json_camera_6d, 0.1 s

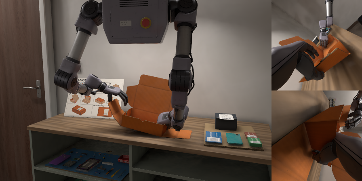R 178 223 1552, 22 53 82, -96 -5 29, 0, tips 14 36 124, 21 49 125, 5 49 124, -11 49 121, -28 47 108. L -97 89 1595, 37 87 33, -92 28 29, 56, tips 15 -11 124, 24 -82 125, 5 -82 125, -14 -82 122, -35 -82 109. Base. Camera 498, -1 -99 -17
{"right": {"position": [0.178, 0.223, 1.552], "rotation": [-0.192, 0.849, -0.492, -0.955, -0.047, 0.291], "gripper": 0.000, "thumb": [0.014, 0.036, 0.124], "index": [0.021, 0.049, 0.125], "middle": [0.005, 0.049, 0.124], "ring": [-0.011, 0.049, 0.121], "little": [-0.028, 0.047, 0.108]}, "left": {"position": [-0.097, 0.089, 1.595], "rotation": [-0.163, 0.408, -0.899, -0.916, 0.277, 0.291], "gripper": 0.056, "thumb": [0.015, -0.011, 0.124], "index": [0.024, -0.082, 0.125], "middle": [0.005, -0.082, 0.125], "ring": [-0.014, -0.082, 0.122], "little": [-0.035, -0.082, 0.109]}, "base": [0.000, 0.000, 0.000]}

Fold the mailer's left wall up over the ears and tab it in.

{"right": {"position": [0.171, 0.233, 1.549], "rotation": [-0.235, 0.856, -0.460, -0.947, -0.095, 0.308], "gripper": 0.000, "thumb": [0.019, 0.066, 0.110], "index": [0.019, 0.035, 0.117], "middle": [0.005, 0.044, 0.121], "ring": [-0.011, 0.046, 0.120], "little": [-0.028, 0.048, 0.108]}, "left": {"position": [-0.100, 0.088, 1.594], "rotation": [-0.153, 0.396, -0.905, -0.902, 0.317, 0.291], "gripper": 0.054, "thumb": [0.015, -0.014, 0.124], "index": [0.024, -0.083, 0.125], "middle": [0.005, -0.082, 0.125], "ring": [-0.014, -0.082, 0.122], "little": [-0.036, -0.082, 0.109]}, "base": [0.000, 0.000, 0.000]}
